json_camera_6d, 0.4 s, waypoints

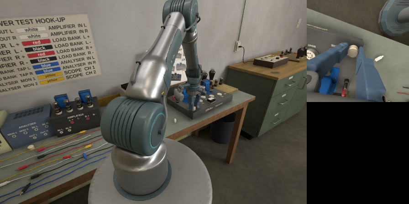R 245 41 983, 7 87 49, -85 31 -42, 26. Base. Camera 589, -7 -87 -49
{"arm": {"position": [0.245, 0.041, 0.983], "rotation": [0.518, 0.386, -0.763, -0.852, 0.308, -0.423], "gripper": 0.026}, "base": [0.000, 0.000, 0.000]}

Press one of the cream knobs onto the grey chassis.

{"arm": {"position": [0.245, 0.046, 0.986], "rotation": [0.527, 0.388, -0.756, -0.848, 0.303, -0.436], "gripper": 0.000}, "base": [0.000, 0.001, 0.000]}
